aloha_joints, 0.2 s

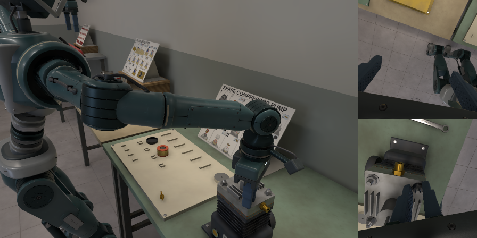R joints 25 93 -37 67 -83 81 -135, 321 -683 193, -1 0 -100, -94 -34 1, 17. L joints 20 136 2 105 139 -100 12, 283 396 512, 0 0 -100, 0 -100 0, 110. Torso joints 432. Base. Camera -95 -960 605, 55 73 -40, 80 -60 0
[0.343, 2.376, 0.040, 1.827, 2.435, -1.748, 0.209, 1.00, 0.444, 1.632, -0.642, 1.176, -1.449, 1.413, -2.349, 0.15, 0.432, 0.000, 0.000, 0.000]

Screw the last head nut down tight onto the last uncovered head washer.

[0.343, 2.376, 0.040, 1.827, 2.435, -1.748, 0.209, 1.00, 0.444, 1.631, -0.641, 1.176, -1.450, 1.414, -2.349, 0.00, 0.432, 0.000, 0.000, 0.000]
